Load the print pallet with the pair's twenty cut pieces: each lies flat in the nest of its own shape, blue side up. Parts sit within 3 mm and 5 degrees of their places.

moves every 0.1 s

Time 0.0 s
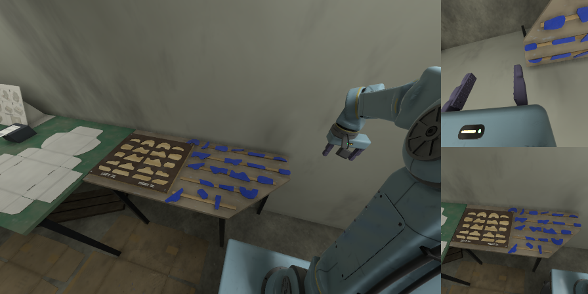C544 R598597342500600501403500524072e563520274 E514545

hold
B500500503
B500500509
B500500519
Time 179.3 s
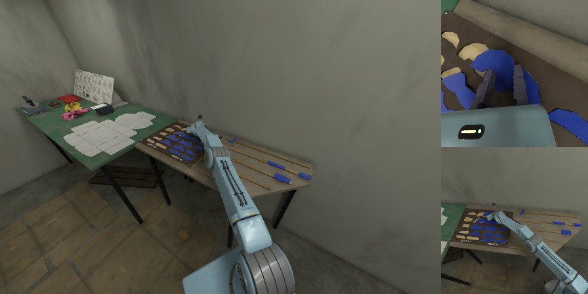C538 R458645490481556581598506519034e498610373 E474538

hold
R500501500
R500501500501500500505
hold
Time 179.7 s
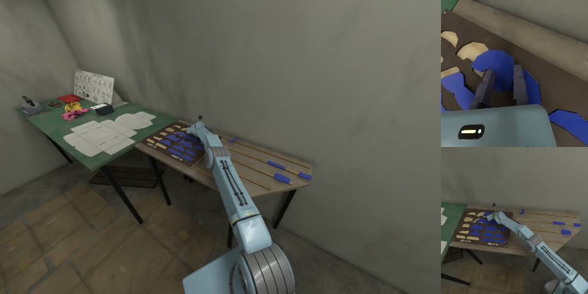C538 R458645490481555581598506519038e498609373 E474538

R499500500500500500500
hold
R500500500
hold
R501499500
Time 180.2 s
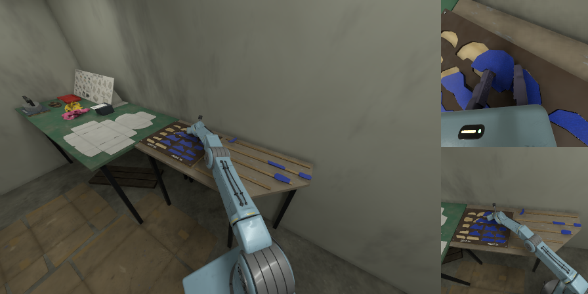C538 R458645490481555581598506519039e498610373 E474538

hold
hold
hold
R500494500
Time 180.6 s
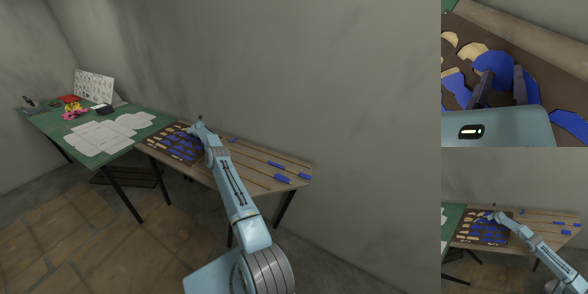C538 R458645490481555581598506519039e498609373 E474538

R502489500499501500503
R511486498497503501500
R523488495495506501500
R537489494492511501500
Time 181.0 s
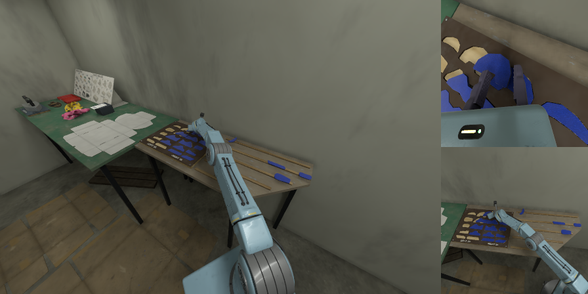C538 R463640489484558580599508514042e501602373 E474538

R547495494489515502500
R553498491487518503500
R557499487487519502500
R558500482488520502500
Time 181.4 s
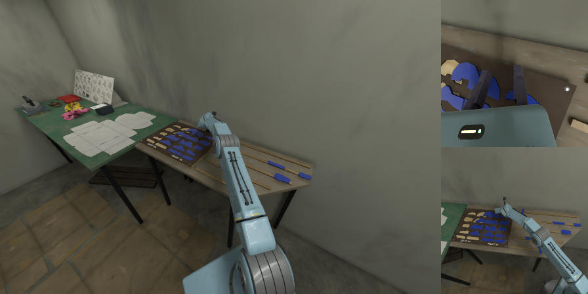C538 R485639485501571570599511487042e508591372 E474538

R558501479489521502500
R557500474489522501500
R555500470490523500500
R555500466490523499500
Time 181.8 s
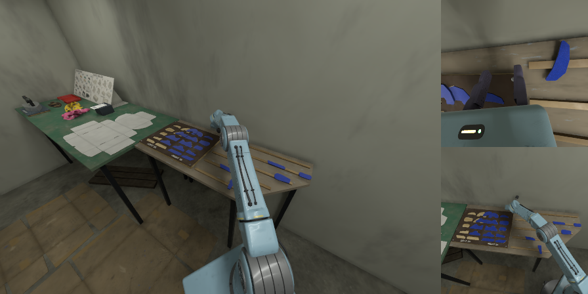C538 R510639475520581555589509455042e515579369 E474538

R555500464491523499500
R554500463492523499500
R553499462493524498500
R554499463494524497500
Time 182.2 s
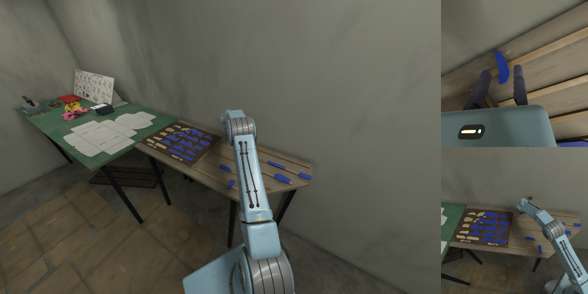C538 R531639461534586538571502430042e520569364 E474538

R555499464494524496500
R555498463495524495500
R552498462496524494500
R551498459496524493500
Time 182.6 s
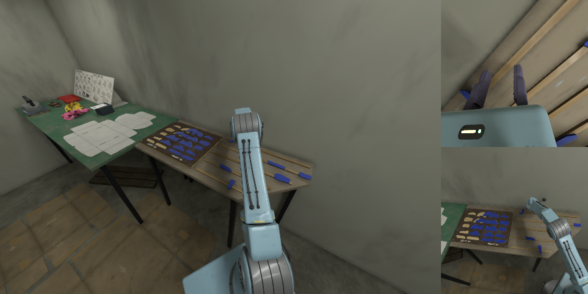C538 R554638445549586516542493409042e524564361 E474538

R549498459496523493500
R547498459497523492500
R547498459498523491500e502499500
R544499459498522490500
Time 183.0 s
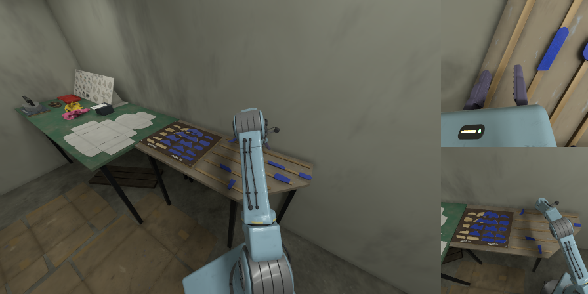C538 R578638425561579491502487401042e526561360 E474538

R542499458499522490500
R540500456499522489500
R537501454499521488500
R532502454499520487500
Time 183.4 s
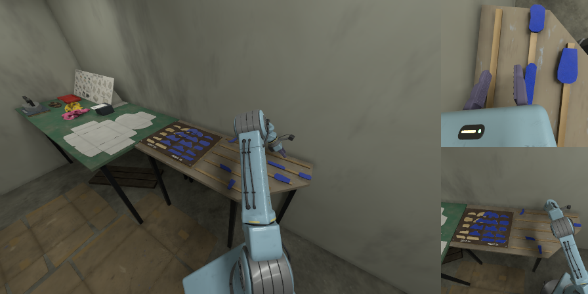C538 R596638406566569469468488406042e527562360 E474538

R530502454499520487500
R525504456500518487500
R520506462500514488500
R513510472500510491500
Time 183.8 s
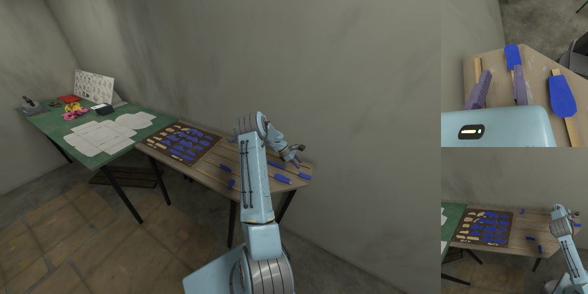C538 R607639387566557451443497418042e528565362 E474538

R508512481500507494500
R504509490
R501503497499501499500
hold
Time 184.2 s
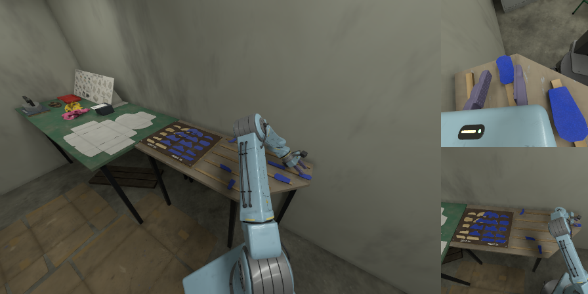C538 R609643382566553447438500422042e528568364 E474538

hold
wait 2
R500500501
hold
hold
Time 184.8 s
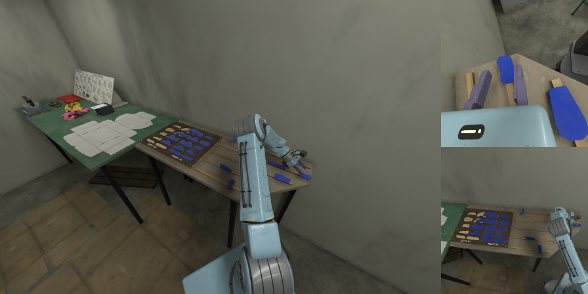C538 R609643382566553447437500422042e528568364 E474538

hold
R500507501
R501513501
R501514500
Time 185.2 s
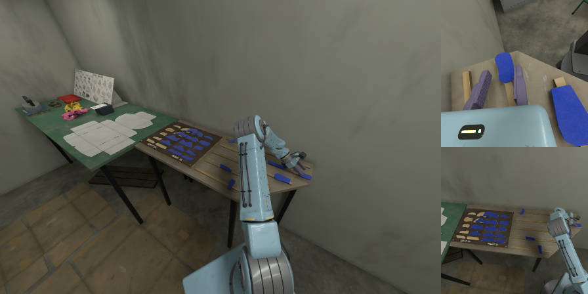C538 R610646382566553446437499422042e528570365 E474538

R500510500
R500507500501501500500
R500505500
R500502500500500500500
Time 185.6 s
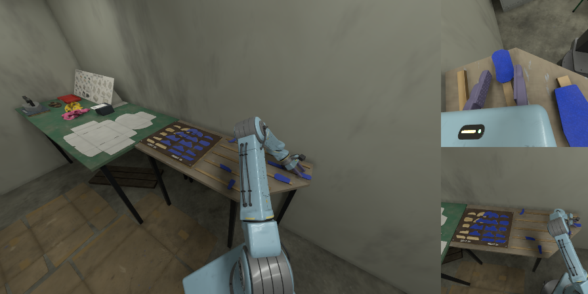C538 R610649382566553446437500423042e529572367 E474538

hold
R500500500
R500500500500500500489
hold
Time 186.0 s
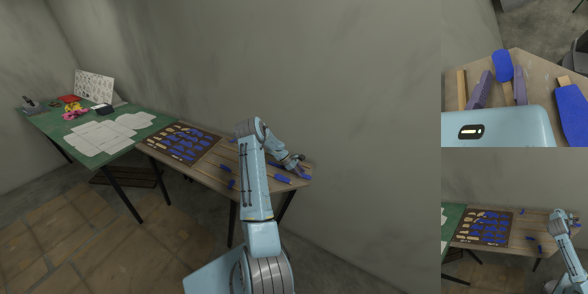C538 R609649382566553446437500422035e529572367 E474538

hold
hold
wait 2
R500494500
R499488501501500500500
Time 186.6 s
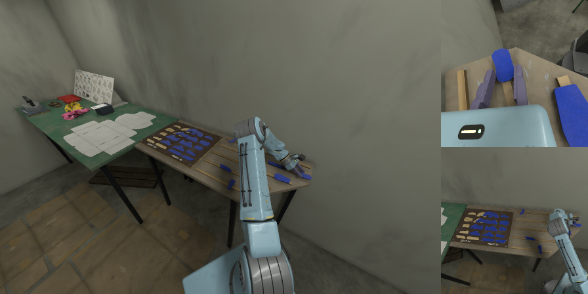C538 R609648382566553446437500422033e529571366 E474538

R490480505506503500500
R478477510511506500500
R465481517518510499500
R454488523523514499500
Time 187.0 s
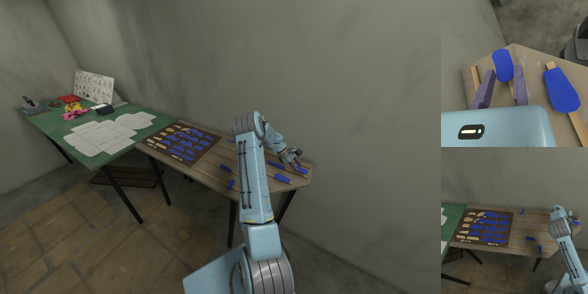C538 R601640386562561450431513429033e525563361 E474538

R446492526526518500500
R443493528527521501500
R441494529526523503500e480490489
R441495529525523504500
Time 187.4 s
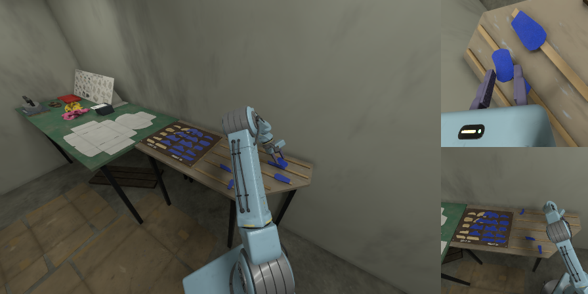C538 R576636398547580462414533462033e516557356 E474538

R440494529524525504500
R440494530524526505500
R441494530522526507500
R441494530520527509500
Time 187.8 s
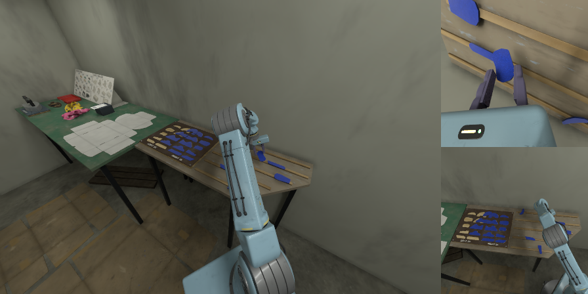C538 R550634411529593478405531509033e509555352 E474538

R440494530519529510500
R440494530517529511500
R440495530516529512500
R440496530514529513500
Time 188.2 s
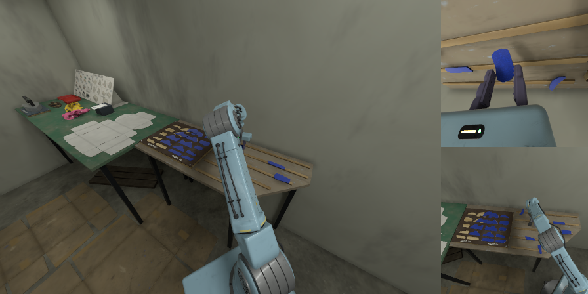C538 R527631422510599494414512549033e502555350 E474538

R439498530512530515500
R441499530511530516500e480512502
R441499530510529517500e480514502
R441500530508528518500e482516503
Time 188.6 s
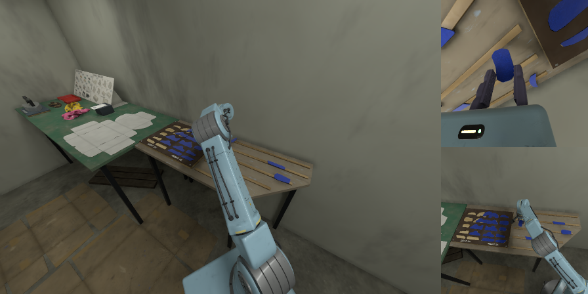C538 R498630436486598514449481584033e494560351 E474538

R441501530507528520500e483518505
R439503530506528522500
R441505530504527523500
R442507530502526524500
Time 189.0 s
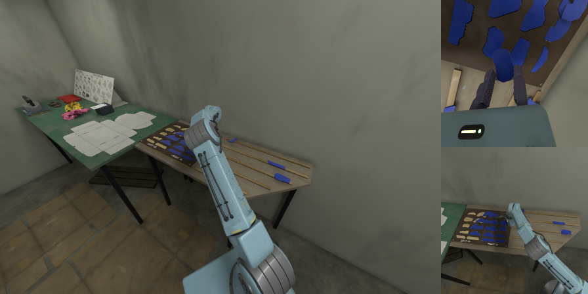C538 R471630448466589531495466594033e486569353 E474538

R441509530501525525500
R441510530500524526500
R440512530499523527500
R443513529498520527500
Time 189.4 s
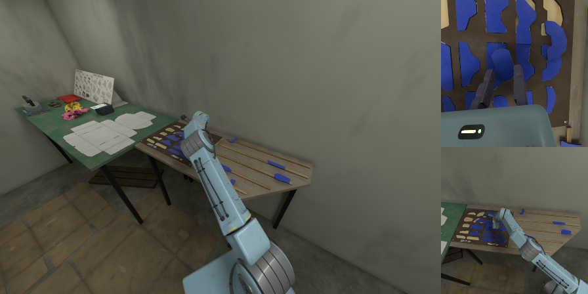C538 R445634461448572546541474587033e481583358 E474538

R449513526497517526500
R456514523497515523500
R467514518498511518500
R478513513499507512500
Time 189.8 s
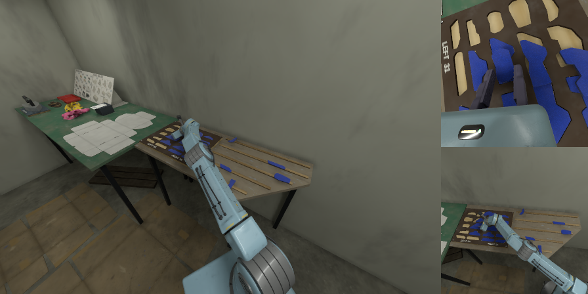C538 R425639470438556555564497577033e481603364 E474538

R490509507500503507500
hold
hold
hold
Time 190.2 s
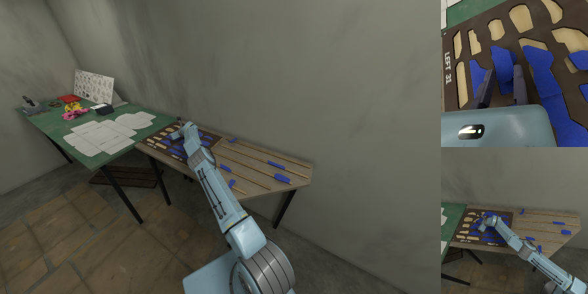C538 R423641472436552556566501575033e482608366 E474538

hold
hold
R500505500
R500509500
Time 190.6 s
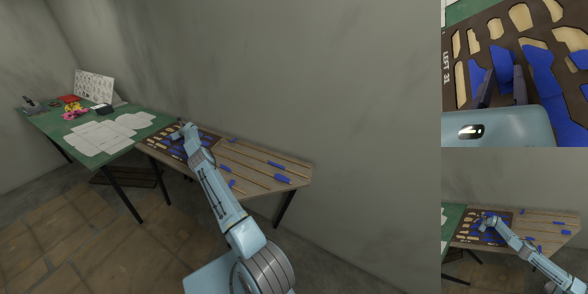C538 R423642472436552556566501575033e482608366 E474538

R500509500
R500506500
R500504500
R500503500
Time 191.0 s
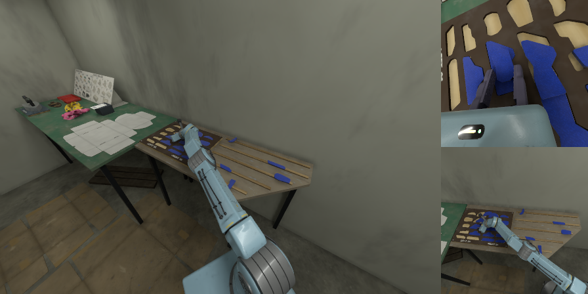C538 R423645472436552556566501575033e482610366 E474538

R500501500
R500501500500500500505
hold
hold
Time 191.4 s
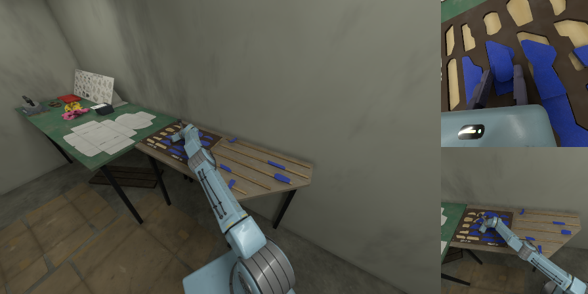C538 R423645472436552556566501575038e482610366 E474538

hold
hold
R500499501
R501499501
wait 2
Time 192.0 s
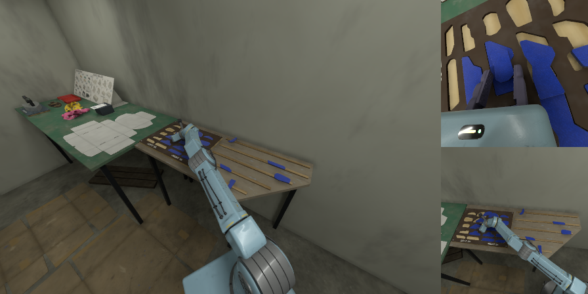C538 R423645472436552556566501575038e482610367 E474538

hold
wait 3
R499499499
hold
hold
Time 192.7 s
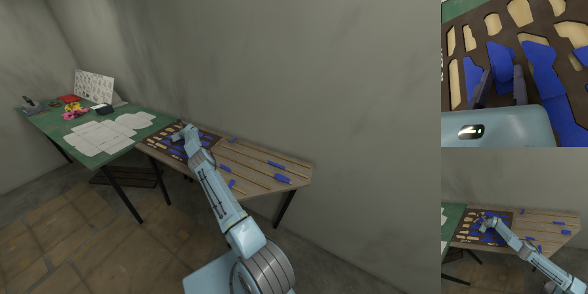C538 R423645472436552556566501575038e482610366 E474538

hold
R501494501
R502489499500500499496
R508486492499497496500
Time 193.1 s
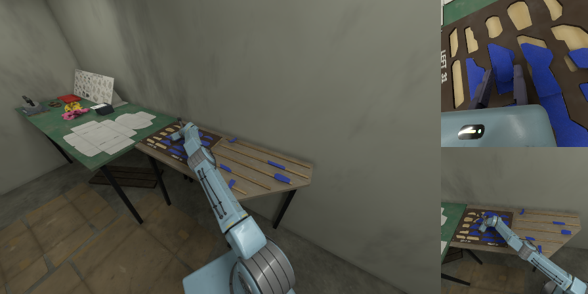C538 R424642471436553556566500575034e482608366 E474538

R515486483499492493500
R526489474498488490500e494455485
R533494466497484487500
R539497459497481486500
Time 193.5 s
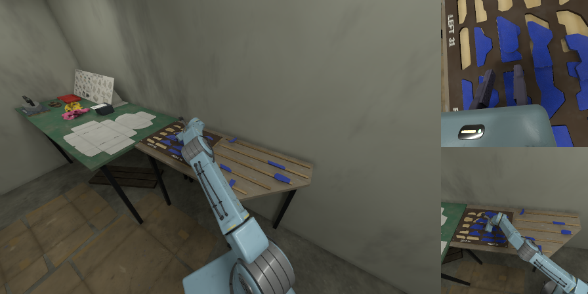C538 R435638459436564542549493587034e480590360 E474538

R544499455496478486500
R545500452496475487500
R545501453495474489500
R546501453495474491500
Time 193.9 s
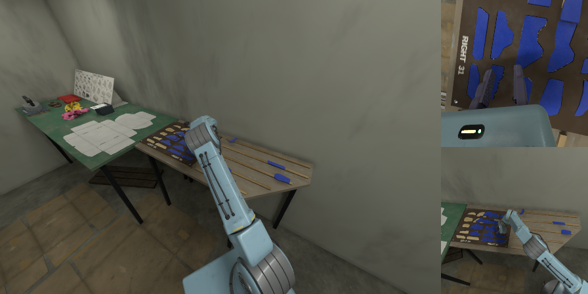C538 R455638439438577515514491599034e486572355 E474538

R546502453495474493500
R545502453495473495500
R546501453494472497500e524483499
R546501453494472499500
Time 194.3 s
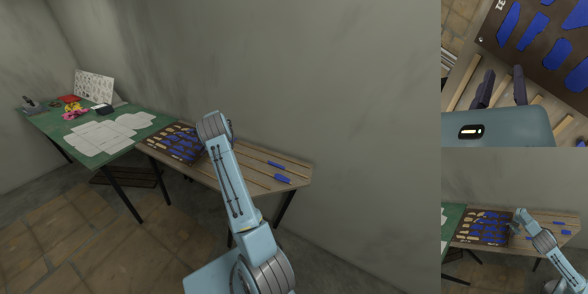C538 R474639419443581486474498596034e497562353 E474538

R546501453494473501500
R546500453493473503500
R546500453492473504500
R547500453492474507500
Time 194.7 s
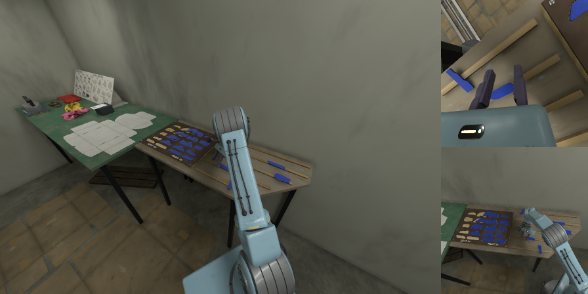C538 R494639399450575458439504579034e510556353 E474538

R546500454492475509500
R543503458492477509500
R537508463493481509500
R529512472494486508500
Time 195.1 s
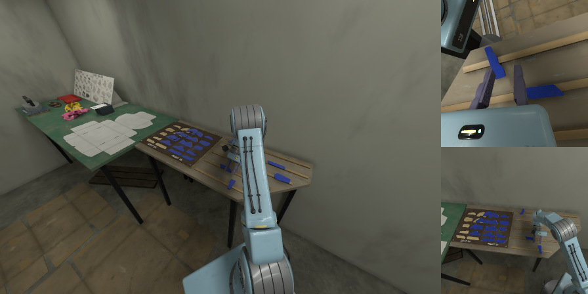C538 R511641381456564436418501557035e522554354 E474538

R520513481496490506500
R510510490498494503500
R504504496499498501500
hold
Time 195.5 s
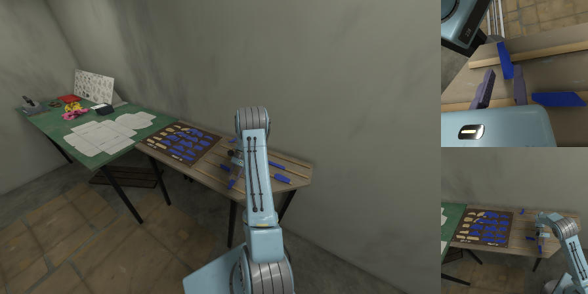C538 R515644378459560431414499551034e526556356 E474538

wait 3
R500500501
R500501501
hold
hold
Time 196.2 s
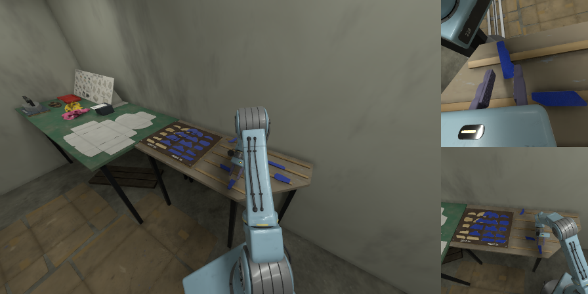C538 R515644378459560431414499551034e526557356 E474538

hold
R500507500
R501514500500500499500
R501514500
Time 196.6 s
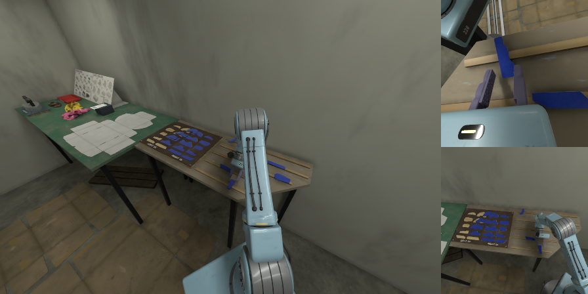C538 R515647378459560431414499551034e526558358 E474538

R500511500
R500507500
R500505500
hold
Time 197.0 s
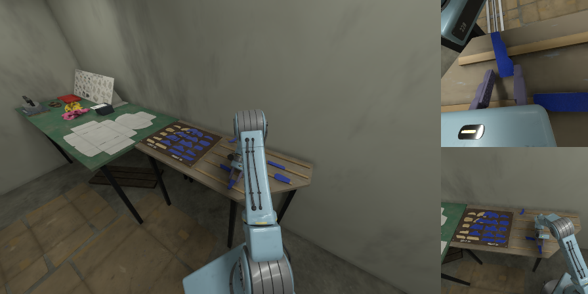C538 R515651378459560431414499551034e526560359 E474538

hold
R500500500500500500490
hold
hold
